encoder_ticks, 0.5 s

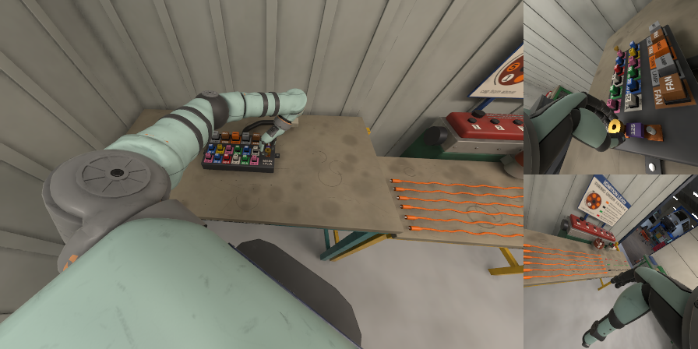R joints 37 137 -34 118 -90 60 -152, 357 -472 398, 0 0 -100, 91 -42 0, 81, tips 13 -10 103, 18 89 104, 3 90 105. L joints 65 42 -71 59 145 -145 -113, 466 302 71, 0 -1 -100, 94 -33 0, 19, tips 12 -23 104, 18 -55 105, 3 -54 105. Torso joints 360. Base. Camera 67 41 599, 45 33 -83, 57 -82 -2
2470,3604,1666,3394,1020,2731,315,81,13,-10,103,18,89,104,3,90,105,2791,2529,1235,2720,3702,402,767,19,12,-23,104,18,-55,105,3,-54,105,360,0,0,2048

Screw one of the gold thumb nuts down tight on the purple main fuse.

2468,3603,1669,3393,1019,2732,315,81,13,-10,103,18,89,104,3,90,105,2799,2538,1226,2664,3770,461,858,25,12,-19,105,18,-58,105,3,-57,105,360,0,0,2048
